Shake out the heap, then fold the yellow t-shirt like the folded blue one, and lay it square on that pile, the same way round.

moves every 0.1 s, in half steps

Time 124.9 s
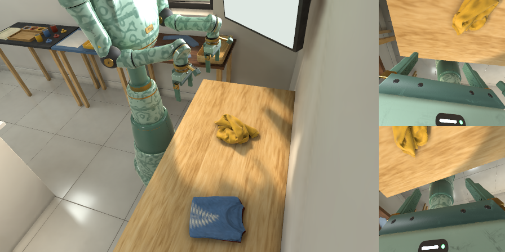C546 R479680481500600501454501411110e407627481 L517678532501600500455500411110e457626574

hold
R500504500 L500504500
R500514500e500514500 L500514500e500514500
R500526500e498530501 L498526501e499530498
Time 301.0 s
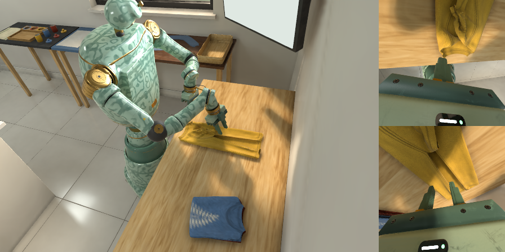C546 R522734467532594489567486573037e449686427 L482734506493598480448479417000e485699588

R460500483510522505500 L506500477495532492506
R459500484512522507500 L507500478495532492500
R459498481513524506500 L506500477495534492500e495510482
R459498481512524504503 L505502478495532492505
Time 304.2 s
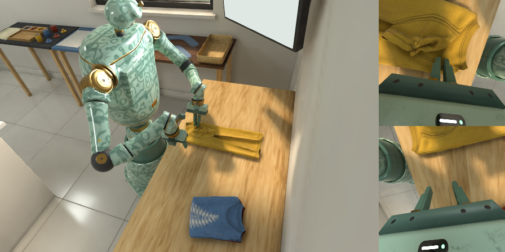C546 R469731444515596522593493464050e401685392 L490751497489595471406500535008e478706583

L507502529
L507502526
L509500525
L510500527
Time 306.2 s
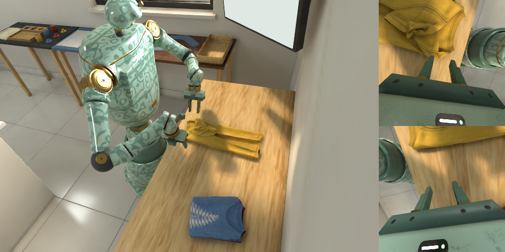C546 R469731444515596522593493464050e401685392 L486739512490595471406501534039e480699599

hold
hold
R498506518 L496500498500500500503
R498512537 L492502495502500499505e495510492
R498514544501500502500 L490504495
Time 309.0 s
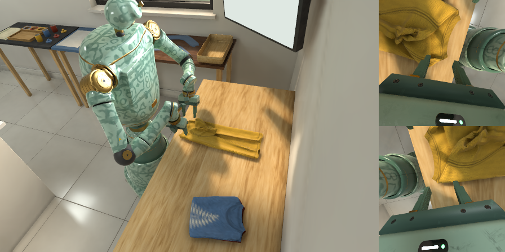C546 R467744478512596523594496465055e414701410 L480744508494597475406503534053e477703593

R498522511e492514517 L502522496
R498520508e494510513 L501520494
R497518507500500500500e494508509 L501520494
R497518507 L501518497
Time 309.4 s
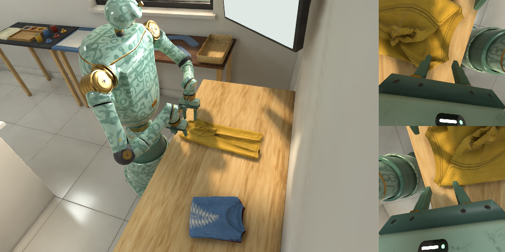C546 R467749479512597523594497465053e412704413 L480749507494597475406503534052e476705592

R498516504 L501516497
R498516504500500500497 L499516498
R498514501 L499514498
R500512500 L500512500
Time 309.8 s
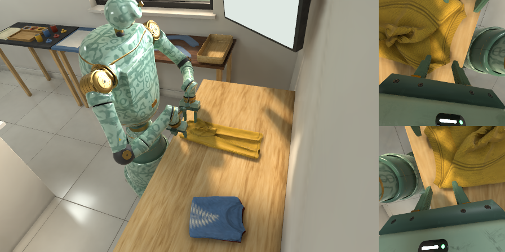C546 R467752480512597523594497465050e411705414 L480753506495597475406504534052e474706592

R500512500 L500510500
R498510501 L498510501
R498510501 L498508501
R500508500 L500508500
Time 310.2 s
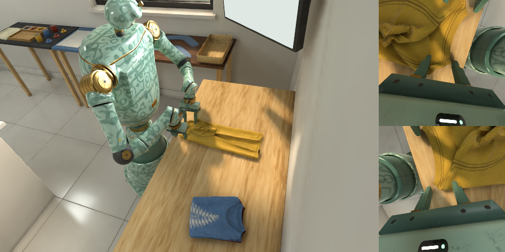C546 R467754480512597523594497465050e410706415 L480754507495597474406504534052e473706592

R500504500
hold
hold
R502500499500500500495 L503502501501500502493
R504500499500500500489 L504502499501500502486
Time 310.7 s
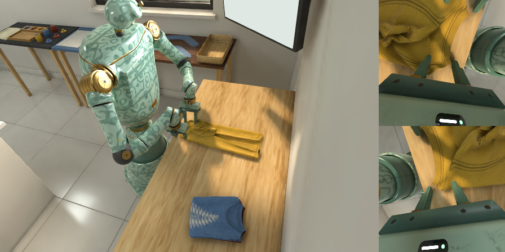C546 R467755480512597523594497465045e410706415 L480755506495597474406504534050e473707592

R506500498 L506502498
R506500498500500500493 L504502499500500500494
R505500497 L506504498
R505500497500500500493 L506504498501498502493
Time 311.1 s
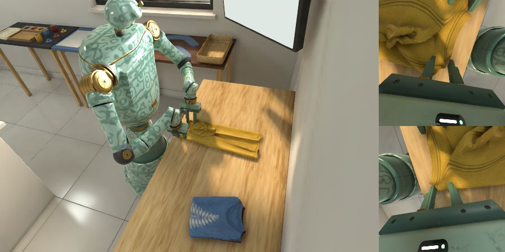C546 R468755479512596523594497465031e411706415 L482755506495597474406504534031e474706592

R506500498 L506502498
R506500498500500500494 L504504499500500500494
R506500498 L506504498
R505500497500500500494 L506504498501500502494
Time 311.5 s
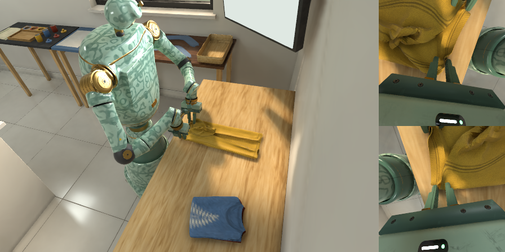C546 R469755479512596523594497465019e411706415 L483755506495597474406504534019e474706591

R505502497 L508504497
R506502498500500500495 L506504498500500500495
R506500498 L506504498
R506500498500500500495 L506506498
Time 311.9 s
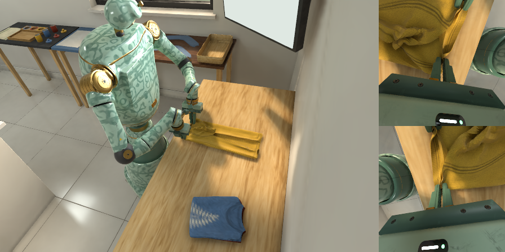C546 R470755479512596523594496465006e412705415 L484755505495596474406504534007e475706590

R508502497 L506506498501500502495
R507502496 L507506500
hold
hold
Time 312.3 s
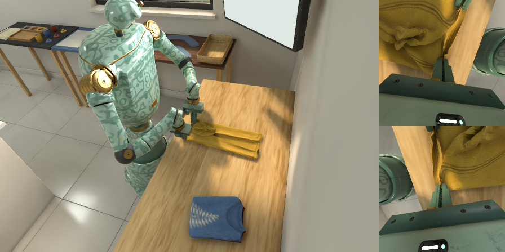C546 R472755478512596524594496465004e412705415 L485755505494596474406503534003e475706590

hold
R502492499 L504496499
R506482498 L506488498501500497500
R508478497 L508480497
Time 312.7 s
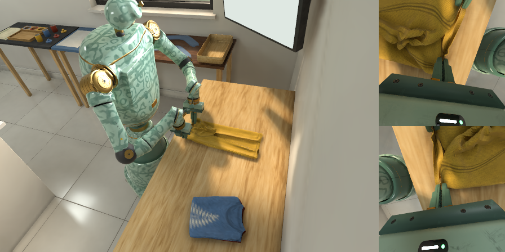C546 R473753478512596523594496465004e413705414 L486753505495597475406504534003e476705590

R506476498499500498500 L508476497
R508476497 L507476496499498498500
R509476496 L509476496
R511476495 L511476495
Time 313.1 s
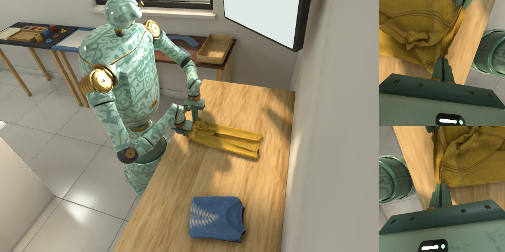C546 R475748477513596523594495465004e416703413 L488748504496596474406505533003e478704589

R511474495499500498500 L511476495
R511474495 L511474495499500498500e507496493
R513472494499502496500 L513472494498500497500
R516470492499502496500 L514472493498498497500
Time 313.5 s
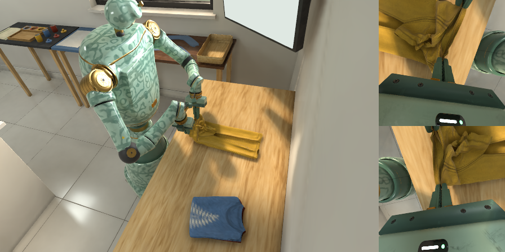C546 R477742476516596522593493464004e418701412 L490742503497596473406507533003e481702588

R519470492499502496500 L518468491497498495500
R521470491499500496500 L521468491
R522468490499500496500e513492498 L519470492498498497500
R522470490499502496500 L521470491497498495500
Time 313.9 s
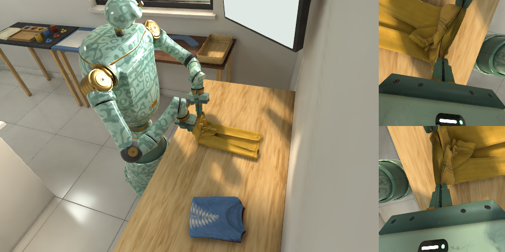C546 R482735473519596522593490463004e422698411 L495735501501596471406510531003e484700586

R522472490499502496500 L520472490
R522472490499502496500 L522472490498500497500
R521476489499500496500 L522476490497498495500
R522478490498500494500 L522478490497498495500
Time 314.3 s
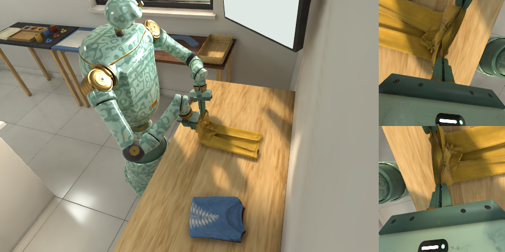C546 R487729471522595521592487463004e425696410 L499730498504595469406514530003e488697584

R524480489498502494500 L522480490498498494500
R526482488498502494500 L522480490498498494500
R524482489498502494500 L522482490497498495500
R525482491498502494500 L525484491497498495500
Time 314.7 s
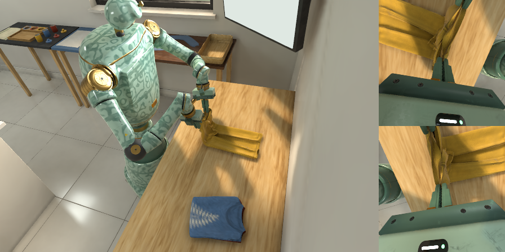C546 R492726469527594520591482461004e427694409 L505726496508594468406518529003e490695582

R527484490498502494500 L525484491497498495500
R527484490499502496500 L524484489497498495500
R527486490499502496500 L526486488497498495500
R528486489498502494500 L528488489497498495500e503500486
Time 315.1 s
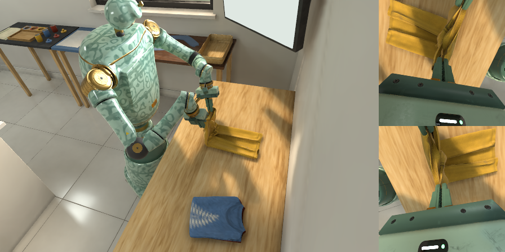C546 R499723466530594519589479460004e430692410 L510723494511593466406521527003e492694580

R527488490498500494500 L525488491497500495500e501500487
R514494493499500496500 L514494496
R503498498
hold
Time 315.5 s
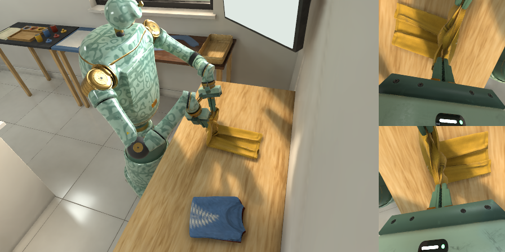C546 R502721465533593518589477460004e431691410 L513722493513593465407523527003e492694579

L500498500
hold
hold
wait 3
B504500500
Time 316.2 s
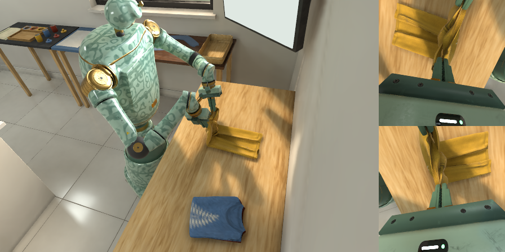C546 R501721465533593518589477460004e431691410 L513722493513593465407523527003e492694579

B509500500
B513500500
B517500499
B520500499
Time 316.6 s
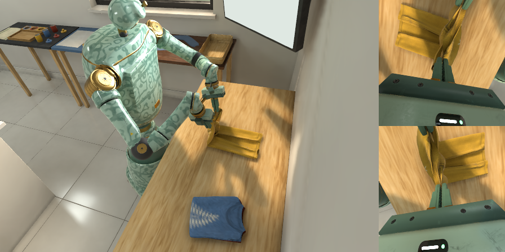C546 R507721463533593518589477460004e436691408 L518722491513593465407523527003e497694577

B523500499
B525500499
B525500499
B525499500
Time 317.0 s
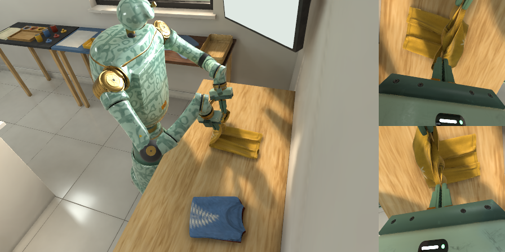C546 R516722459533593518589477460004e445691404 L528722487513593465407523527003e507694573

B524499500
B523500499
B520500499
B516500500
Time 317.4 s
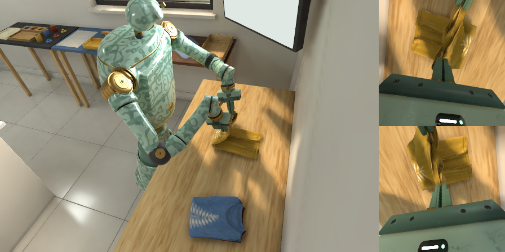C546 R526722455533593518588477460004e454691401 L538722483512593465407523528003e516694569

B512500500
B507500499
hold
hold
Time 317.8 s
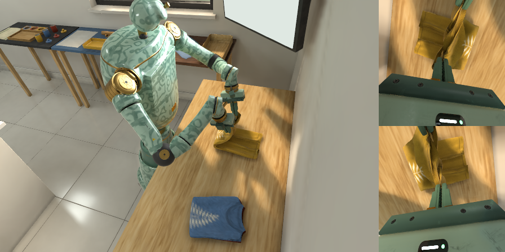C546 R529722454533593518588477459004e457691399 L541722481512593465407523528003e520694568

hold
R512504497 L511504498
R524512494501500502500 L522510493501500502500
R528514491 L526514493
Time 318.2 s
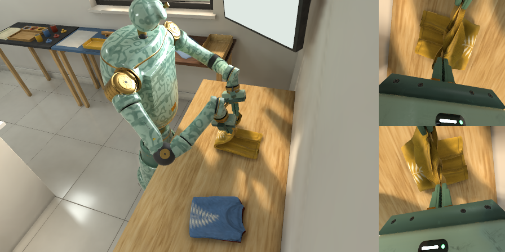C546 R531723454532593518589478459004e458691400 L543723481512593465407522528003e520694567

R528512491500498500500 L524514494
R525512491500498500500 L523514492500500500500
R525514491 L523514492
R528516491500500500500 L524516494500500500500
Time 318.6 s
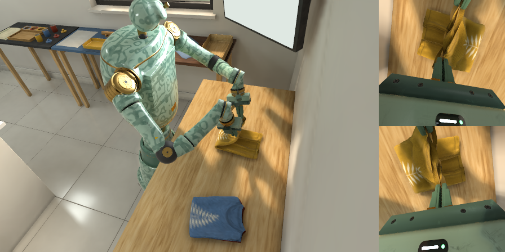C546 R537726452531593519589479460004e461692403 L548726479511593466406521528003e520694564

R528516491501500502500 L523516492501500502500
R525516491 L523516492
R522518490500498500500 L523518492
R522520490499498503500 L522520493501500502500
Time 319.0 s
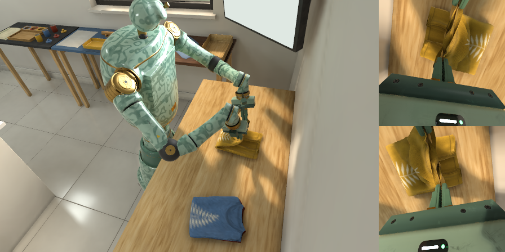C546 R543730449529594520590480461004e463692405 L554730477510594466406520528003e520694561

R523520492 L521520491501500504500
R524522489502500503500 L522522490
R524524489502500503500 L522524490501500502500
R522524490501498502500 L522524490502502503500
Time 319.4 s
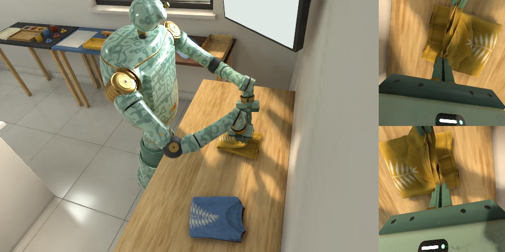C546 R548735447526594521591483461004e467691409 L558735475507594467406517529003e520693556

R522524490501498502500 L521524491501502504500
R519522492501500504500 L517522494
R514520493501500504500 L514522496501500502500
R513518494 L511520495502500503500
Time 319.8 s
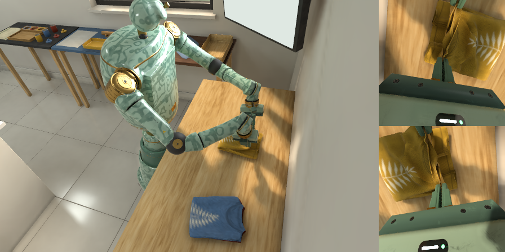C546 R552741446523595522592487462004e470690413 L563741473504595468406514530003e521692551

R511518495501498502500 L509518496502502503500
R509518496 L509516496501502502500
R508516495501500502500 L508516497501500502500
R508516497501500504500 L508516497501500502500
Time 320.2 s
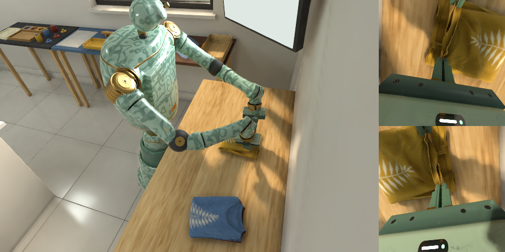C546 R555745444521595523592489463004e472690415 L565745472501595469406511531003e521691547

R506514498 L506516498501500502500
R503514498501498502500 L504514499501502504500
R502512499501498502500 L502512499
R502506499
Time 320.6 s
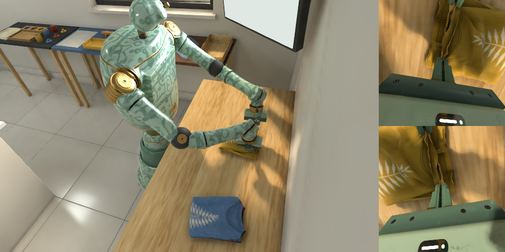C546 R556748444519595524593491464004e475689418 L566748472498595469406509532003e521690544

hold
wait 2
L500500500
hold
R499500498 L499500498
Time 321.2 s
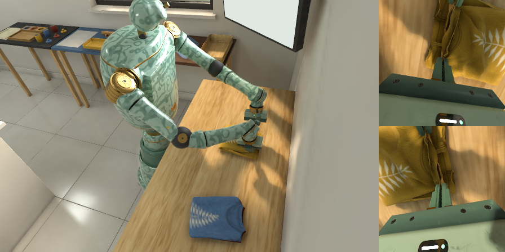C546 R556749444518595524593491463004e475689418 L566749472498595469406509532003e521690544

R498502494 L498500494
R499502491 L501500490
R499502491 L501502490
R498500489 L501502490
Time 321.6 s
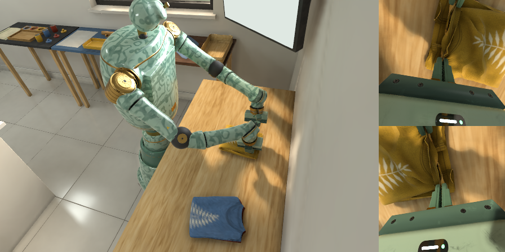C546 R556749442518595524593491463004e475689418 L567749470498595469406509532003e520690542

R496500491 L499502491
R497502492 L500500493
hold
hold
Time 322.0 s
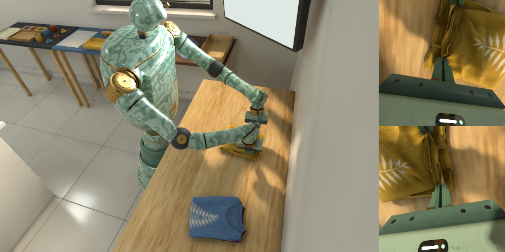C546 R556750441518595524593491463004e474689417 L567749469499595469406509532003e520689540

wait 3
L499500498
hold
hold
L500498500
hold
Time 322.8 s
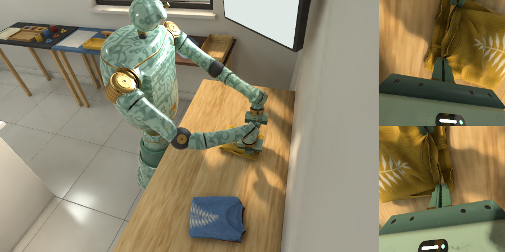C546 R556750441518595524593491463004e474689417 L567749469499595469406509532003e520689540

R498498501500500500510 L500498500500500500510
R500498500499500498506 L500498500499498498507
R503500498498502494505 L503498498498498494505
R506500498497502492500 L506498498497498492500
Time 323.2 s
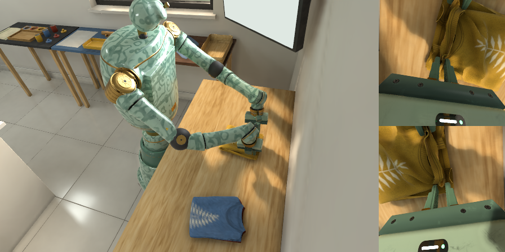C546 R556750441521595523592488463018e473689417 L568749468501595469406512531019e520689540

R506498498497502492509 L508498497497498492516
R508498497497504492500 L509498496497498492500
R511500498497504492500 L511498498497498492500
R514500496496502491500 L514498496496496491500
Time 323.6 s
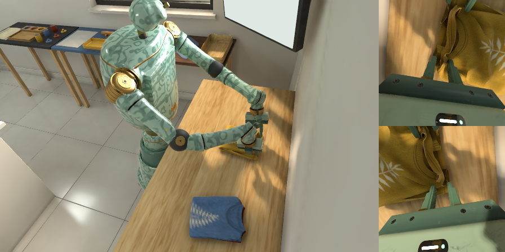C546 R559750440527594521590482461028e472690416 L570749467508594467406518529028e520690542

R517498494496502491500 L517498494496496491500
R522498490496504491500 L523498492496498491500
R527498490496504491500 L527498490496498491500
R528498491496502491500 L528498491498496489500
